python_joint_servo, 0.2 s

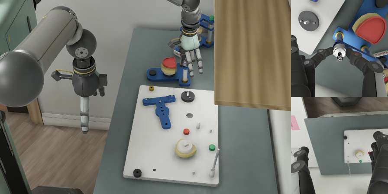R joints 131 37 -104 139 -72 30 103, 351 -134 379, 0 0 -100, 0 100 0, 126, tips 0 -75 145, 23 74 147, 0 74 147, -23 74 147. L joints 93 36 -125 55 -64 20 53, 638 414 133, -1 0 -100, -50 87 1, 20, tips 0 20 144, 23 -88 141, 0 -18 146, -23 -82 144. Torso joints 896. Base. Camera 585 -939 1223, -6 72 -70, 100 9 0
right.servo_j([2.292, 0.640, -1.823, 2.423, -1.254, 0.517, 1.794])
right.gripper.move(0.126)
right.move_thumb(0.000, -0.075, 0.145)
right.move_index(0.023, 0.074, 0.147)
right.move_middle(0.000, 0.074, 0.147)
right.move_ring(-0.023, 0.074, 0.147)
left.servo_j([1.623, 0.628, -2.176, 0.957, -1.113, 0.356, 0.921])
left.gripper.move(0.020)
left.move_thumb(0.000, 0.020, 0.144)
left.move_index(0.023, -0.088, 0.141)
left.move_middle(0.000, -0.018, 0.146)
left.move_ring(-0.023, -0.082, 0.144)
torso.move(0.896)
base.move(0.000, 0.000, 0.000)

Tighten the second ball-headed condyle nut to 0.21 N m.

right.servo_j([2.290, 0.639, -1.825, 2.423, -1.254, 0.514, 1.794])
left.servo_j([1.633, 0.620, -2.210, 0.962, -1.092, 0.371, 0.450])
left.gripper.move(0.006)
left.move_thumb(0.000, 0.006, 0.139)
left.move_middle(0.000, 0.006, 0.135)
left.move_ring(-0.023, -0.080, 0.144)
